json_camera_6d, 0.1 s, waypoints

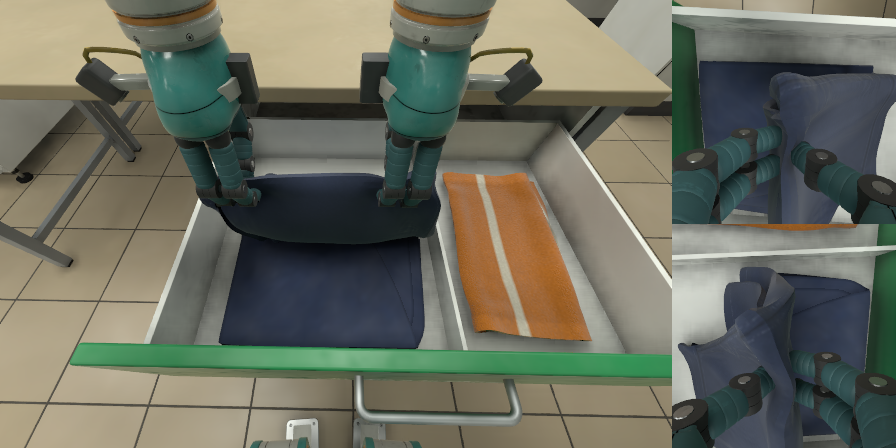R 65 -43 294, 0 57 82, -1 82 -57, 4, tips 0 -12 145, 12 10 145, -12 9 146. L -103 -43 294, 0 57 82, 1 -82 57, 2, tips 0 12 145, 12 -8 146, -12 -8 146. Base. Head 0 57. Camera 420, 0 -54 -84
{"right": {"position": [0.065, -0.043, 0.294], "rotation": [1.000, 0.010, -0.008, -0.013, 0.821, -0.570], "gripper": 0.004, "thumb": [0.000, -0.012, 0.145], "index": [0.012, 0.010, 0.145], "middle": [-0.012, 0.009, 0.146]}, "left": {"position": [-0.103, -0.043, 0.294], "rotation": [-1.000, -0.009, 0.008, 0.012, -0.823, 0.568], "gripper": 0.002, "thumb": [0.000, 0.012, 0.145], "index": [0.012, -0.008, 0.146], "middle": [-0.012, -0.008, 0.146]}, "base": [0.000, 0.000, 0.000], "head": [0.001, 1.000]}

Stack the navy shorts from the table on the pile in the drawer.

{"right": {"position": [0.065, -0.033, 0.293], "rotation": [1.000, 0.012, -0.009, -0.015, 0.833, -0.553], "gripper": 0.000, "thumb": [0.000, 0.010, 0.132], "index": [0.012, -0.007, 0.138], "middle": [-0.012, -0.007, 0.138]}, "left": {"position": [-0.103, -0.032, 0.292], "rotation": [-1.000, -0.009, 0.008, 0.012, -0.835, 0.550], "gripper": 0.000, "thumb": [0.000, -0.012, 0.132], "index": [0.012, 0.011, 0.137], "middle": [-0.012, 0.010, 0.138]}, "base": [0.000, 0.000, 0.000], "head": [0.001, 0.995]}
